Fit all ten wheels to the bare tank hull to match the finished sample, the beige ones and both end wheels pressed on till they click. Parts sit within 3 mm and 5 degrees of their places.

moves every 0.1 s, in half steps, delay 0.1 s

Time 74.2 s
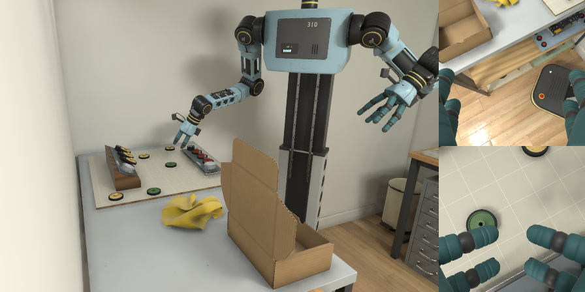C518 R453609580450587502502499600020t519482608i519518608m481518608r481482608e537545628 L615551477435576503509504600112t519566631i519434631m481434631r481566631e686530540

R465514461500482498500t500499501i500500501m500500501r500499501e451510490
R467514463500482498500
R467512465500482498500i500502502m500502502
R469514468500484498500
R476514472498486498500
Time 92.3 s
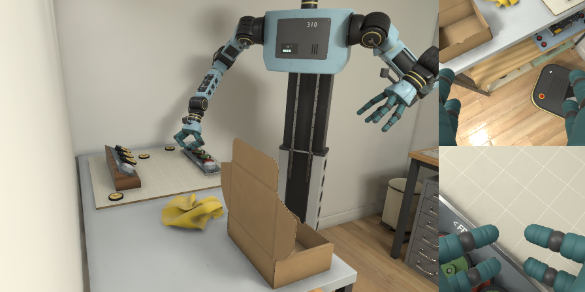C518 R460611577476585453411500546021t519482609i519518609m481518609r481482609e506516652 L615551478435576503509504599112t519566631i519434631m481434631r481566631e686530540

R361500538500542502500
R361502538500542502500
R361502538502544502500
R361504538502544500500
R363506538502542500500e456528454
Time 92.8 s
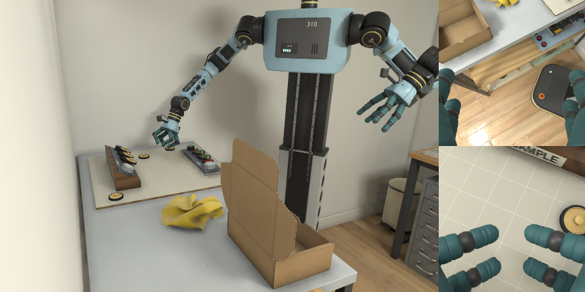C518 R431611585463585462428500570021t519482609i519518609m481518609r481482609e499520645 L615551478435576503509504599112t519566631i519434631m481434631r481566631e686530540

R371510537500540502500e453526448
R384512534502536502500
R414518525502528502500
R447524516502518502500
R477520508
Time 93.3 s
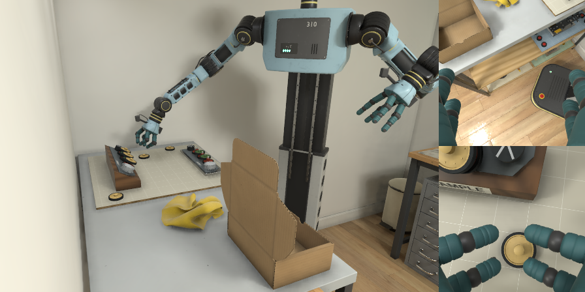C518 R410614591456585471446500584021t519482609i519518609m481518609r481482609e491524635 L615551478436576503509504599112t519566631i519434631m481434631r481566631e686530540

R492512505
hold
hold
hold
hold
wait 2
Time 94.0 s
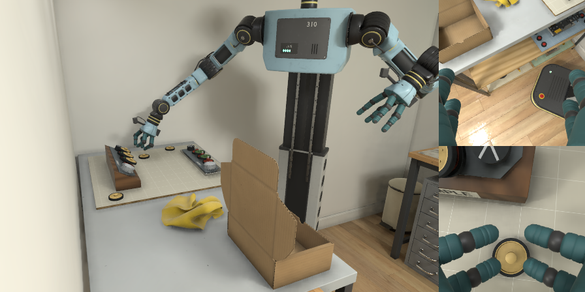C518 R408616592455585472447499585021t519482609i519518609m481518609r481482609e490526634 L615551478436576503509504599112t519566631i519434631m481434631r481566631e686530540

R504498500
hold
hold
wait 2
R500516500
R500530498
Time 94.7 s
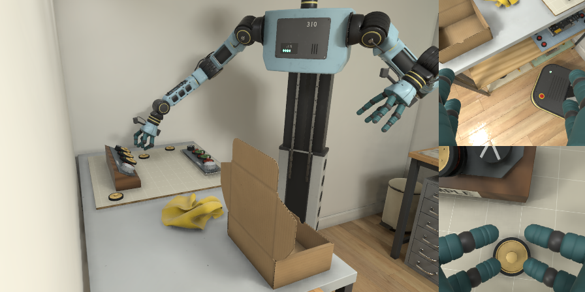C518 R409616592455585472447499585021t519482609i519518609m481518609r481482609e490526634 L615551478436576503509504599112t519566631i519434631m481434631r481566631e686530540

R500540500
R500534500
R500524500
hold
hold
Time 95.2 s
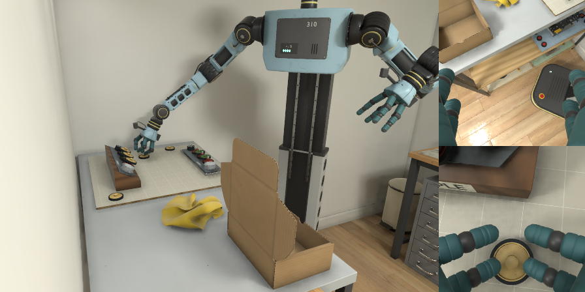C518 R409623591455585472447499585021t519482609i519518609m481518609r481482609e490530629 L615551477436576503509504599112t519566631i519434631m481434631r481566631e686530540

Rt500505500i500495500m500495500r500505500
hold
Rt500505500i500495500m500495500r500505500
Rt500505500i500495500m500495500r500505500
Rt500505500i500495500m500495500r500505500
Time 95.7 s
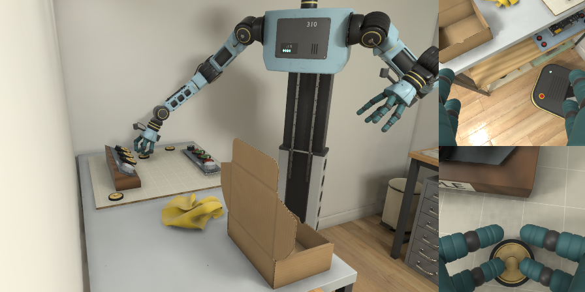C518 R408623591455585472447499585010t519487609i519513609m481514609r481487609e490530629 L615551478436576503509504599112t519566631i519434631m481434631r481566631e686530540

Rt500505500i500495500m500495500r500505500
Rt500505500i500495500m500495500r500505500
Rt500505500i500495500m500499500r500501500
R502498500t500500499i500499499r500502498
R502488500t500501498i500498497m500496497r500504496
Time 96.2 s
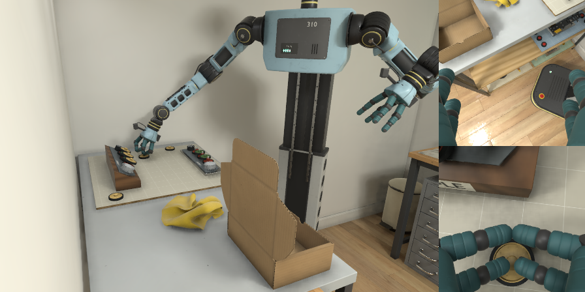C518 R409623591455585472447499585000t519494610i519507610m481510610r481490610e490530629 L615551478435576503509504599112t519566631i519434631m481434631r481566631e686530540

R510476501500502500500t500500499i500499498m500497498r500503498
R537466505500508500500t500501499i500498498m500496497r500504497
R569464508500516498500i500499500m500497498r500503498
R601462512498524500500
R618460514498528500500
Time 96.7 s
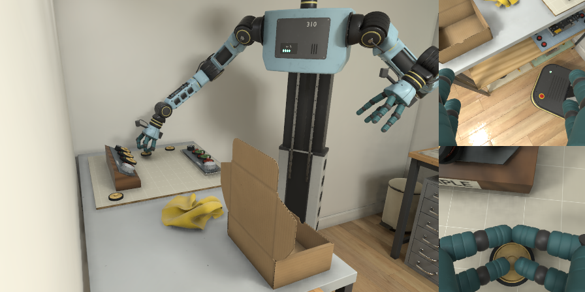C518 R415618592454585475451500587000t519493608i519507608m481510610r481490610e497528638 L615551477436576503509504599112t519566631i519434631m481434631r481566631e686530540

R628460517500532502500i500499499
R630462519500534502500
R632466519500536502500e652520521
R632468519500536502500e651510509
R634472519500534500500
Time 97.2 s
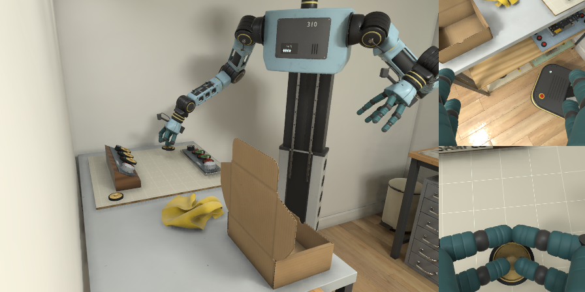C518 R441611595449585485471500596000t519494608i519507608m481510610r481491609e527532645 L615551478436576503509504599112t519566631i519434631m481434631r481566631e686530540

R634476517500534500500
R626482516500532500500
R611490513500528500500e624488470
R579504509502520500500e584492473
R547516506
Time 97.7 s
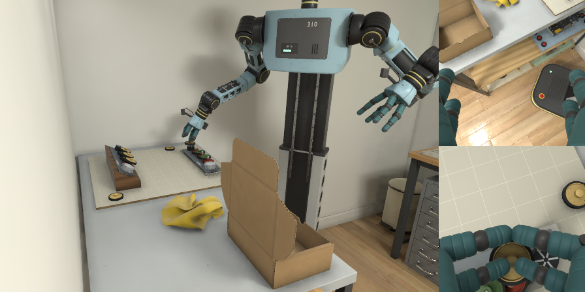C518 R466606599447585496493500600000t519494608i519507608m481510610r481491609e553530641 L616551478435576503509504599112t519566631i519434631m481434631r481566631e686530540

R520518500500506500500
hold
R502506500
hold
hold
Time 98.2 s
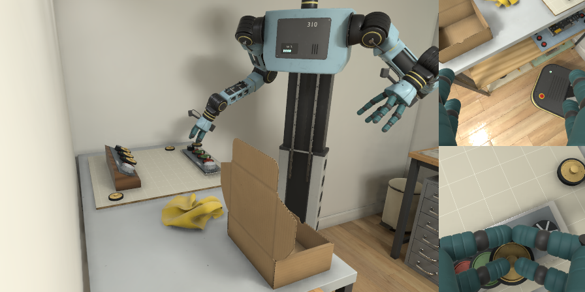C518 R470609599447585498497500600000t519494608i519507608m481510610r481491609e556530639 L615551478435576503509504599112t519566631i519434631m481434631r481566631e686530540

hold
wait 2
R498502500
R498506500
R498510500
R498514500
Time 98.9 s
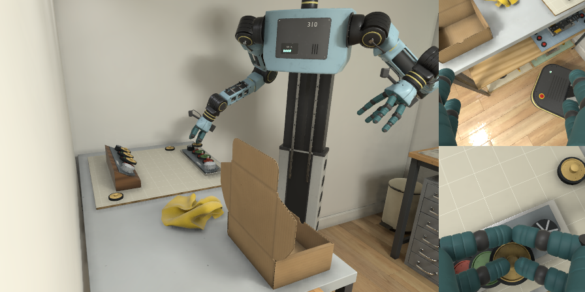C518 R470609599447585498497500600000t519494608i519507608m481510610r481490609e556531639 L615551478435576503509504599112t519566631i519434631m481434631r481566631e686530540

R498518500
R500520500
hold
R500508500
hold
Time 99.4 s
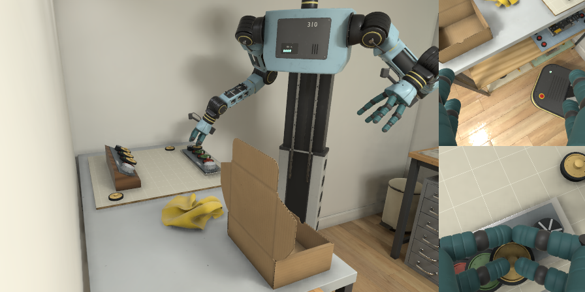C518 R470612599447585498497500600000t519494608i519507608m481510610r481490610e556532638 L615551478435576503509504599112t519566631i519434631m481434631r481566631e686530540

hold
Rm500497498
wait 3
R498502500
hold
R496502500
hold
hold
R498502502
hold
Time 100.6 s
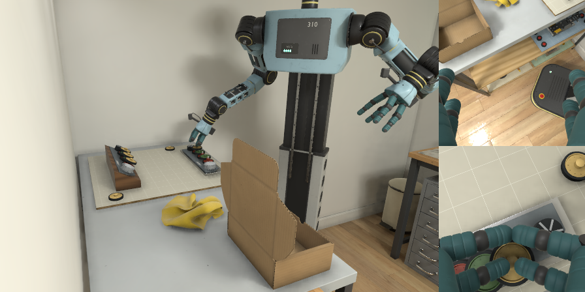C518 R470613599447585498497500600000t519494608i519507608m481510610r481490610e556532638 L616551478435576503509504599112t519566631i519434631m481434631r481566631e686530540

R498506502
R496512500
R496518500
R494522501
R494524501
hold
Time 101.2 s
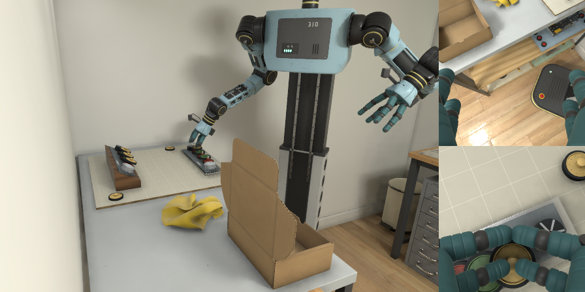C518 R469614599447585498496500600000t519494608i519507608m481511608r481490607e555533637 L616551477435576503509504599112t519566631i519434631m481434631r481566631e686530540

R496516502
R498506502
R500498502
R500496502
R500494502
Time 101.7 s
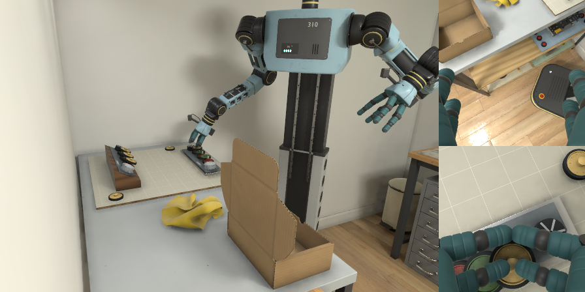C518 R469613599447585498497500600000t519494608i519507608m481510609r481490608e555533637 L615551478435576503509504599112t519566631i519434631m481434631r481566631e686530540

Re498496504
hold
hold
hold
hold
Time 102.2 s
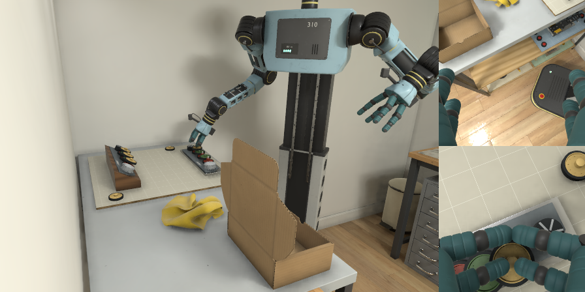C518 R469613599447585499497500600000t519493608i519507608m481510609r481490610e555532638 L615551478435576503509504599112t519566631i519434631m481434631r481566631e686530540

Rt500499500i500500499m500498498r500502498
Rt500495500i500505500m500502499r500498499
Rt500490501i500510501m500507500r500493500
Rt500490501i500510501m500509500r500492500
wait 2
Ri500502500
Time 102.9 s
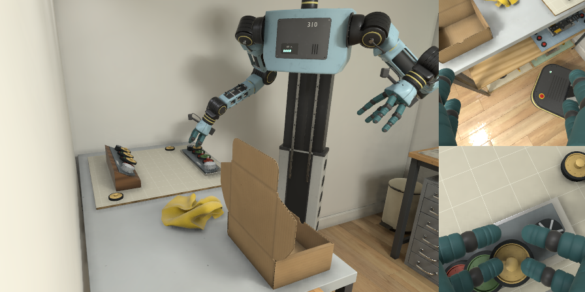C518 R469613599447585498497500600019t519482609i519518609m481518609r481482609e555532638 L615551478435576503509504599112t519566631i519434631m481434631r481566631e686530540

Rt500499500
R498494500
R496480502
R481472514500498500500
R455474532500496500500
R426486552500492498500
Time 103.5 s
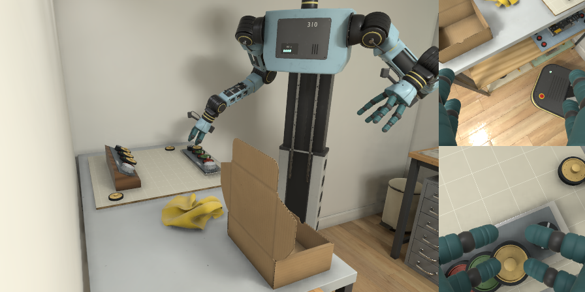C518 R467609601447585498496500600021t519481609i519519609m481519609r481482609e554531640 L616551477435576503509504599112t519566631i519434631m481434631r481566631e686530540

R401498568500490498500e404476554
R386506578500488500500e398478547
R380510582500488500500e397480537
R382514580500488500500
R390518575500488500500
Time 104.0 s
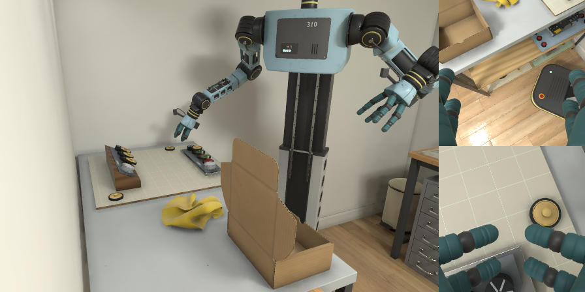C518 R446611616448585494488500599021t519481609i519519609m481519609r481482609e534527649 L615551478435576503509504599112t519566631i519434631m481434631r481566631e686530540

R411522562
R439526543500494502500
R468524523
hold
hold
